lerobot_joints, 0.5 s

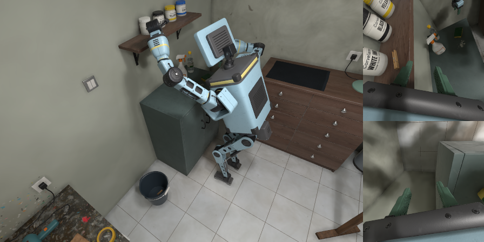R joints 11 89 20 116 81 -90 12, 410 -508 972, 15 -14 -98, -22 96 -17, 58. L joints 158 30 -81 57 -51 86 -75, 544 140 1446, 36 -69 -63, -72 22 -66, 49. Torso joints 417. Camera -356 1121 1949, 46 -54 -70, -82 -57 -9
{"right_j1.pos": 11.0, "right_j2.pos": 89.3, "right_j3.pos": 19.7, "right_j4.pos": 116.0, "right_j5.pos": 80.6, "right_j6.pos": -90.4, "right_j7.pos": 12.1, "right_grip.pos": 52, "left_j1.pos": 157.8, "left_j2.pos": 29.8, "left_j3.pos": -81.1, "left_j4.pos": 56.5, "left_j5.pos": -51.3, "left_j6.pos": 85.8, "left_j7.pos": -75.2, "left_grip.pos": 45, "t1.pos": 416.9}

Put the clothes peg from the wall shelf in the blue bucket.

{"right_j1.pos": 3.0, "right_j2.pos": 80.2, "right_j3.pos": 20.0, "right_j4.pos": 108.0, "right_j5.pos": 67.6, "right_j6.pos": -81.3, "right_j7.pos": -0.9, "right_grip.pos": 44, "left_j1.pos": 159.1, "left_j2.pos": 29.8, "left_j3.pos": -82.9, "left_j4.pos": 52.9, "left_j5.pos": -50.0, "left_j6.pos": 83.2, "left_j7.pos": -57.5, "left_grip.pos": 45, "t1.pos": 415.2}
